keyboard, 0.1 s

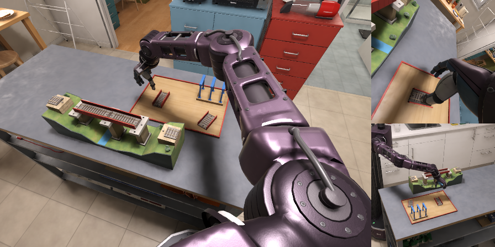R -153 472 551, 16 99 -4, -79 15 59, 56, tips 13 5 105, 20 73 105, 5 74 105, -8 34 55, -18 33 50. Base. Head -37 53. Camera 599, 0 80 61, 100 0 0

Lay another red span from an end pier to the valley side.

> d6 f6 w5 i3 q2
